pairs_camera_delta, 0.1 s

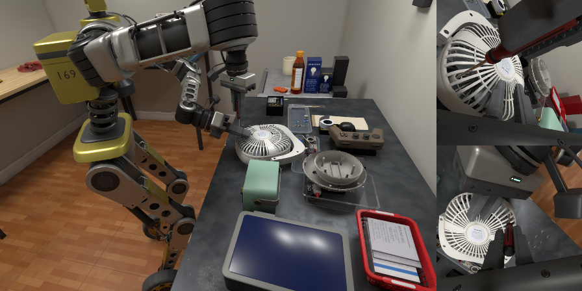R 68 -124 802, 9 81 57, -67 -38 64, 14. L 91 -38 791, 94 33 8, 12 -12 -99, 15. Base. Camera 1271, -8 -82 -57

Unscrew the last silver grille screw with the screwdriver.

R: position x=+1 y=+0 z=-1 rotation rx=+2.2 ry=+24.3 rz=+17.4 grip=-14 | L: position x=+0 y=+5 z=+5 rotation rx=+0.2 ry=-0.5 rz=+0.9 grip=+1 | base forward=+0 left=+0 turn_left=+0.0
